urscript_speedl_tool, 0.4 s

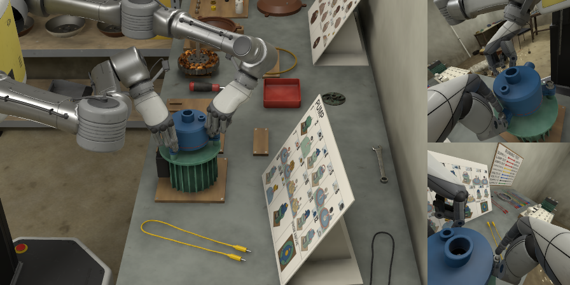R -152 1077 1469, 22 97 5, 36 -3 -93, 9, tips 16 33 134, 16 69 136, 7 47 75, -11 44 66. L -38 1078 1524, -19 98 11, 63 3 78, 7, tips 16 -35 134, 16 -68 135, 7 -48 72, -11 -45 64. Base. Camera 1246, -2 59 81, 100 4 0

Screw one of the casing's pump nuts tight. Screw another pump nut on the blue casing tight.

speedl(in_tool([0.003, 0.001, -0.006, 0.22, 0.02, -0.93]), a=5) # right
rq_move(225) # right
set_thumb([-0.001, 0.002, -0.001]) # right
set_index([0.002, -0.004, 0.000]) # right
set_middle([-0.002, 0.000, 0.008]) # right
set_ring([0.000, 0.000, 0.007]) # right
speedl(in_tool([-0.001, 0.003, -0.007, 0.00, 0.00, 0.00]), a=5) # left
rq_move(236) # left
set_thumb([0.000, 0.000, 0.000]) # left
set_index([0.001, 0.004, 0.000]) # left
set_middle([0.000, 0.000, 0.000]) # left
set_ring([0.000, 0.000, 0.000]) # left
set_base([0.000, 0.000, 0.000])
